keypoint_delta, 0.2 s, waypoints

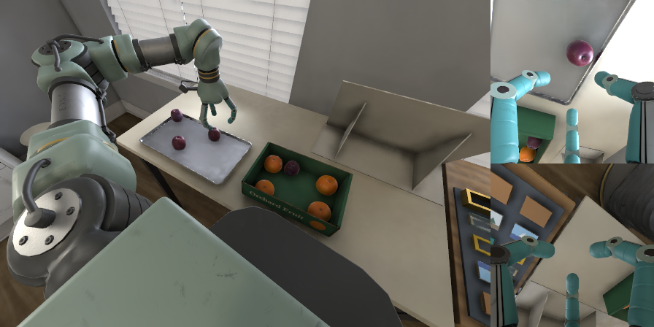R 471 376 13, 0 100 0, -90 0 44, 48, tips 0 -32 132, 28 16 133, -27 16 133. L -96 405 510, 3 100 3, -42 -2 91, 66, tips 0 41 146, 35 -20 146, -36 -21 146. Base. Head 36 52. Camera 524, 0 79 61, 100 0 0

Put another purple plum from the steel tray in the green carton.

R500500500504500498496500502t500500500i500500500m500500500 L475501523494500498497498490t500500500i500500500m499500500 B500500500
